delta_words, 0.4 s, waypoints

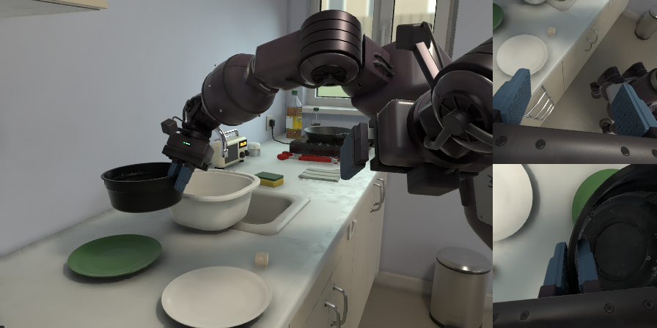R -154 253 819, -35 84 -42, -92 -23 31, 11. L 163 109 422, -7 52 85, 100 9 2, 94. Camera 430, 0 25 97, 100 0 0

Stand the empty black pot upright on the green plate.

R left 51 down 60 near 42 tipaway 2 ccw 2 tipleft 1 close 11 L right 0
